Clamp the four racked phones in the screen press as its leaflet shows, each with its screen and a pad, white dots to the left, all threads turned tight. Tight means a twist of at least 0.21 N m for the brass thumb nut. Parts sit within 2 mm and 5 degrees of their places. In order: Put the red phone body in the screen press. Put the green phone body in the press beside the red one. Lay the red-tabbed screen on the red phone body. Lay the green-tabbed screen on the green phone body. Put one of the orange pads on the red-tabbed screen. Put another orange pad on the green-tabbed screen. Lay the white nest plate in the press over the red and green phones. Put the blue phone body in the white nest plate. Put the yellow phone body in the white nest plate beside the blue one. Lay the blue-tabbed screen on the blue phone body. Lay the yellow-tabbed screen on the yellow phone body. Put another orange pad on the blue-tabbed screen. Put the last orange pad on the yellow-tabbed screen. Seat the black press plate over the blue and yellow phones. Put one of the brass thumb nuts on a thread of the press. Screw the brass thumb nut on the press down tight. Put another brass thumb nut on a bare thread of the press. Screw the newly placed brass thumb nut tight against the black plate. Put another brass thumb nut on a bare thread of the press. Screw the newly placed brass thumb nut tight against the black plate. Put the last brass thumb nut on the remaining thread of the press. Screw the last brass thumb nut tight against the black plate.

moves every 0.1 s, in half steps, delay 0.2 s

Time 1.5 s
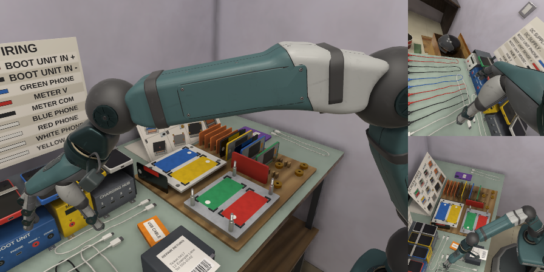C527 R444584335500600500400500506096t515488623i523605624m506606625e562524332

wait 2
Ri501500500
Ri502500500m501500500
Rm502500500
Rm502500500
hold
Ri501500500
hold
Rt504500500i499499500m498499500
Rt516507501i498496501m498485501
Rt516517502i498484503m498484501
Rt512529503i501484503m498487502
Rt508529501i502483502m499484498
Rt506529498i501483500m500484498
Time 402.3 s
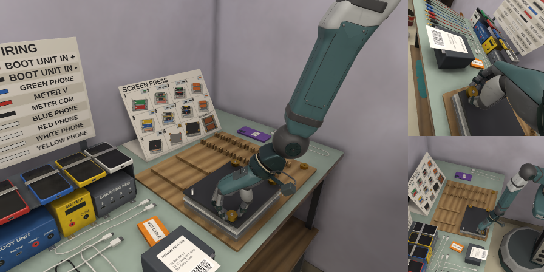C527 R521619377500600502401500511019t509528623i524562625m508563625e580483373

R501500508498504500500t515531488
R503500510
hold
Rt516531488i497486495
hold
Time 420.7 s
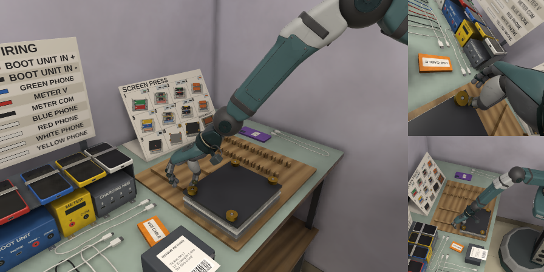C527 R491618407500600502404499527034t511525623i524574625m506574625e574499386

R496502468500494500500t506494501
R484500471500496500500t508498501
R475500480500496500500t508502500
R469500490t507506500
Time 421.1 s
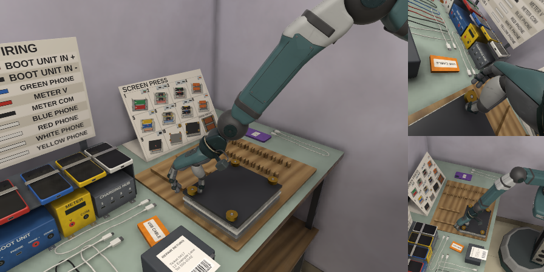C527 R492619401500600502403499523047t510512624i524574625m506574625e574497383

R468500504t505509500
R471498516500502500500t502510500
R482500525500504500500t499511499
R490500533500506500500t496509499
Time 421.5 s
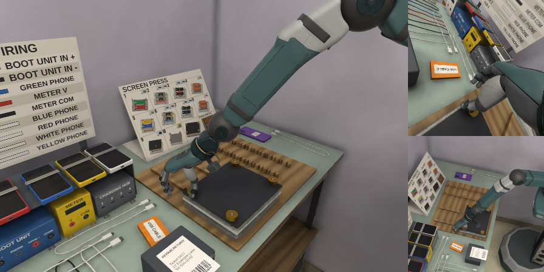C527 R486619399500600502402500521046t520513625i524574625m506574625e572500382

R504500534500506500500t494506499
R516500529500504500500t492501500
R525500518500504502500t492498500
R531502510t493495500
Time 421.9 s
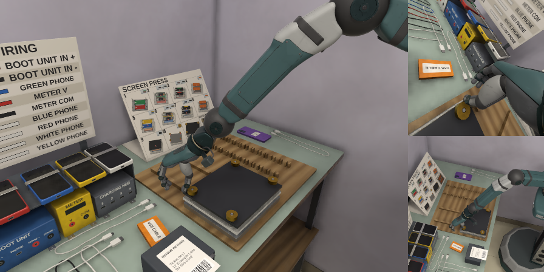C527 R485619405500600502403500525033t520526624i524574625m506574625e572502384

R520502503t496493500
Rt499492501
Rt501493501
Rt502495501
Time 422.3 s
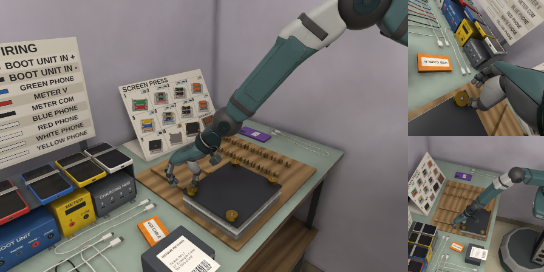C527 R490619407500600502404499527037t511523623i524574625m506574625e574500386

R502498500t503496501
R512500493
R519500485500498500500t504499500
R516500475500496500500
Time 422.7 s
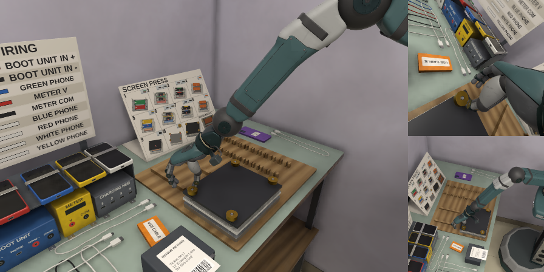C527 R490619407500600502404499527042t512518624i524574625m506574625e574500386

R510500471500496500500t506499500
R503498480t507501500
R499498492t507503500
Rt505505500
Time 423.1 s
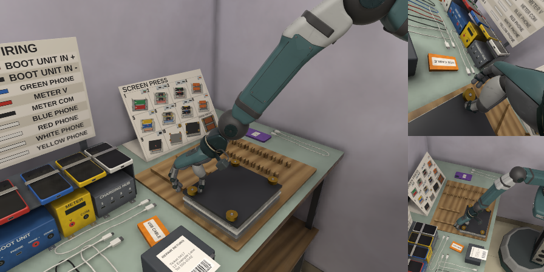C527 R493619403500600502403499524045t513515624i524574625m506574625e574497384

Rt504506500
Rt503506500
Rt502507500
R498500500500500500500
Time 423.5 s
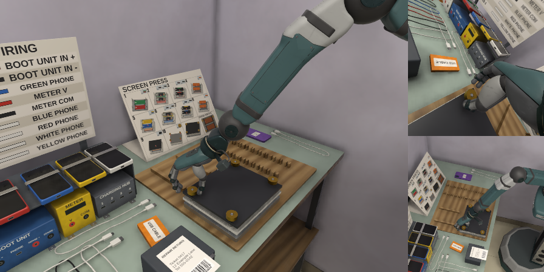C527 R493619402500600502403499524044t516515625i524574625m506574625e574497383

Rt502508500
R494500498t501508499
R489498491500498500500t501508499
R483498483500496500500t501509499
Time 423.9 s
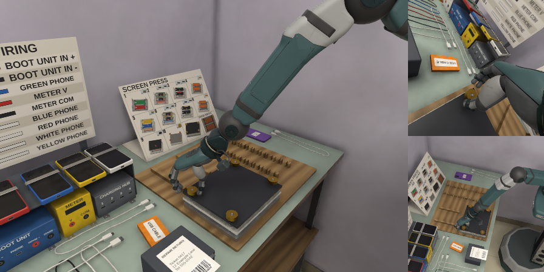C527 R493619402500600502403500524043t517516625i524574625m506574625e574497383

R475498484
R471498492t500510499
R472498502t499510498
R475498510t498508498
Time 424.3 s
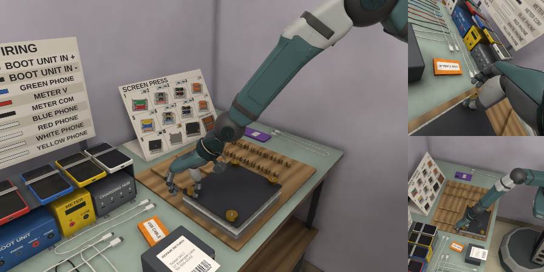C527 R490619399500600502402500522041t518518625i524574625m506574625e573498382

R477498516t497505499
R483500517t496502500
Rt496498500
R498500504t499494501
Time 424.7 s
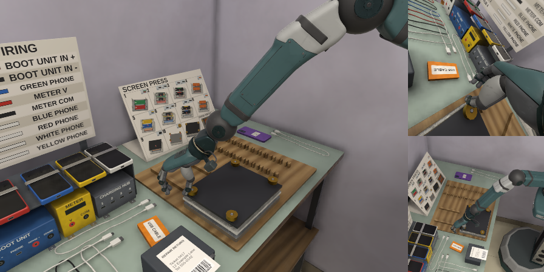C527 R485619401500600502403500522033t517526623i524574625m506574625e572501382

Rt500493501
Rt500493501
R502500504500502500500t500493501
R501500512t499492501
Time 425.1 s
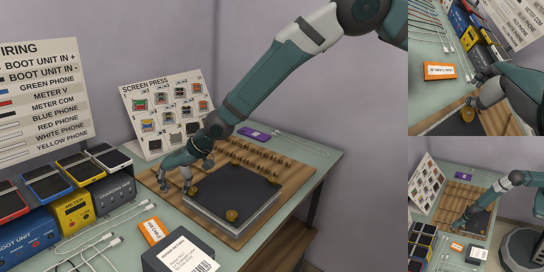C527 R484619402500600502403500522035t516524624i524574625m506574625e572502383

R503500518500504500500t498491501
R507502522500504500500
R509502519t496491500
Rt495491500
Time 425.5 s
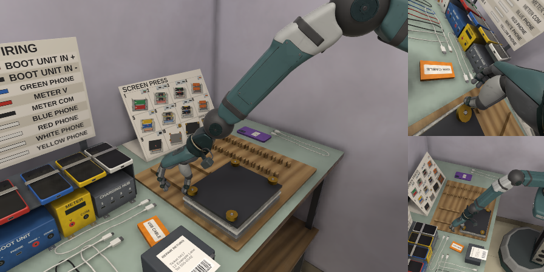C527 R484619404500600502403499524037t518523624i524574625m506574625e572502384

Rt495490500
Rt496490500
Rt497490500
hold
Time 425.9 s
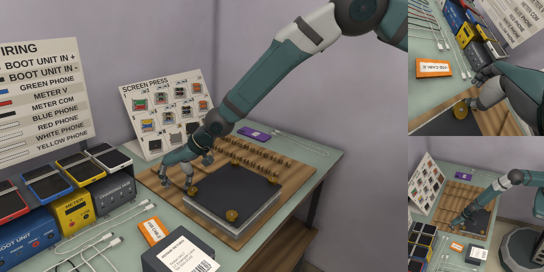C527 R485619406500600502403499525038t515521624i524574625m506574625e572502385

R506502500t499490501
R510502503500502500500
R519502509
R525502508500502500500t500490501
